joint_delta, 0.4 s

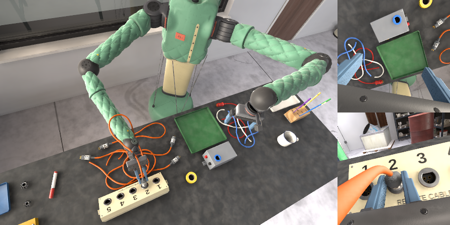R joints 76 35 -97 82 -37 -17 -60, 1039 -67 941, 82 55 -15, 56 -83 0, 27. L joints 113 55 -98 103 105 -98 48, 757 319 1244, 0 0 -100, 0 -100 0, 110. Torso joints 703. Camera 1223 -15 1986, -51 0 -86, -18 98 11

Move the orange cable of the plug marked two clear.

R490498514494483509505519 L499499500498500500500500
